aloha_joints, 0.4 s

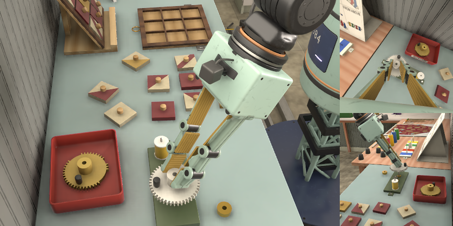R joints -43 40 137 25 -28 -2, 576 417 101, 48 18 -86, 34 -94 0, 26. Torso joints 145. Camera 650 848 673, -9 -70 -70, -99 12 1
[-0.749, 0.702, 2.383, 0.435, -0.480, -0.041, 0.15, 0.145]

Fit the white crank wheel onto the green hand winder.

[-0.748, 0.721, 2.382, 0.418, -0.496, -0.023, 0.11, 0.145]
